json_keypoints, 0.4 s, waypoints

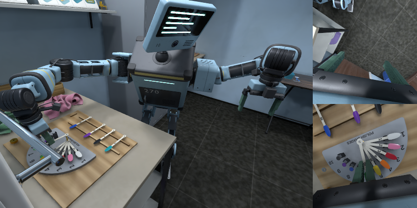R 610 -364 78, -19 11 -98, 52 85 0, 7. L 392 436 231, 0 0 -100, 0 100 0, 110. Base. Camera 1006 107 548, -86 -12 -50, -17 98 7
{"right": {"points": [632.6, -376.9, 194.8, 603.3, -374.9, 77.7, 617.2, -352.1, 77.6]}, "left": {"points": [391.7, 436.0, 350.7, 391.7, 501.0, 230.7, 391.7, 371.0, 230.7]}, "base": [0.0, 0.0, 0.000]}

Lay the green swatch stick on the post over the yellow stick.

{"right": {"points": [634.0, -377.6, 193.1, 606.9, -372.7, 75.9, 617.3, -355.6, 75.9]}, "left": {"points": [391.5, 435.9, 350.7, 391.4, 500.9, 230.7, 391.5, 370.9, 230.8]}}
